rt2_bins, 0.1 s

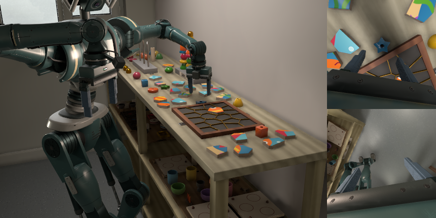R 357 -394 260, 0 0 -100, 0 -100 0, 110. L 344 403 73, 1 10 -99, 100 0 1, 78. Base. Camera 962 -1209 597, -42 84 -33, 90 44 -3

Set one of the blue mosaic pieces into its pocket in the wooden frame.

0 128 128 128 128 128 128 0 112 143 127 126 128 124 75 128 128 128
